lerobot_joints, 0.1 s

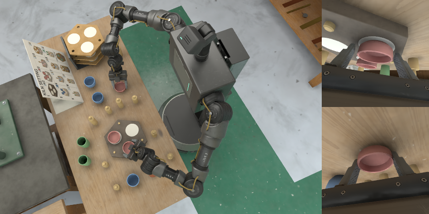R joints 63 53 -85 114 -55 -15 70, 454 -235 20, 15 40 -91, -94 35 0, 71. L joints 43 44 -55 110 -57 -28 76, 528 179 43, 39 -47 -79, 77 64 0, 89. Torso joints 749. Base. Camera 420 487 1495, -11 -31 -94, -93 37 -2
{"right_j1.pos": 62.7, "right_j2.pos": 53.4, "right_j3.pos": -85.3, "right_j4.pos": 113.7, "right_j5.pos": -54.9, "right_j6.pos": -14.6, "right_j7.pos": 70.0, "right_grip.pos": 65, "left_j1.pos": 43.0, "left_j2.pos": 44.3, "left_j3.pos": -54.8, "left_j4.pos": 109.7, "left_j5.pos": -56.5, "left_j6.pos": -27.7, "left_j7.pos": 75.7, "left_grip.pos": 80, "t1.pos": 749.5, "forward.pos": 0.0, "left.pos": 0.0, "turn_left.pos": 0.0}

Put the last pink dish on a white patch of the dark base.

{"right_j1.pos": 64.1, "right_j2.pos": 53.9, "right_j3.pos": -84.7, "right_j4.pos": 115.5, "right_j5.pos": -56.6, "right_j6.pos": -14.1, "right_j7.pos": 72.0, "right_grip.pos": 56, "left_j1.pos": 44.3, "left_j2.pos": 44.5, "left_j3.pos": -54.5, "left_j4.pos": 110.8, "left_j5.pos": -58.3, "left_j6.pos": -27.4, "left_j7.pos": 77.7, "left_grip.pos": 80, "t1.pos": 749.6, "forward.pos": 0.0, "left.pos": 0.0, "turn_left.pos": 0.0}
